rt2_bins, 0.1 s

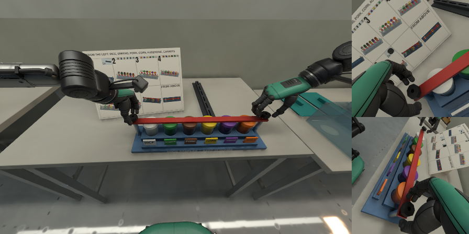R 467 -353 122, 1 -1 -100, 15 99 -1, 45, tips 15 17 124, 23 76 126, 7 77 125, -10 40 66, -21 39 60. L 469 138 122, -1 -1 -100, -100 5 1, 44, tips 15 -17 124, 23 -76 126, 6 -77 125, -10 -40 66, -21 -39 59. Base. Head -2 34. Camera 160 -3 412, 72 -3 -69, -4 -100 1

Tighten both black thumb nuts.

0 128 128 128 128 129 160 151 128 131 128 128 124 128 128 125 128 128 128 128 128 128 128 128 128 128 128 128 160 151 128 125 128 128 131 128 128 131 128 128 128 128 128 128 128 128 128 128 128 128
